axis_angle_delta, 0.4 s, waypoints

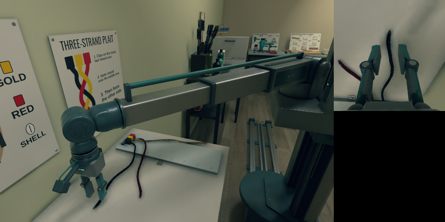R 658 774 825, 0 -1 -100, 99 14 0, 29. Base. Camera 314 1060 1271, 34 -83 -43, -93 -37 -2

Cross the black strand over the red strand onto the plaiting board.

position: 0.0 0.3 -3.1; rotation: 0.10 -0.11 -0.99 1.1; gripper: 0.0
base: 0.0 0.0 0.0
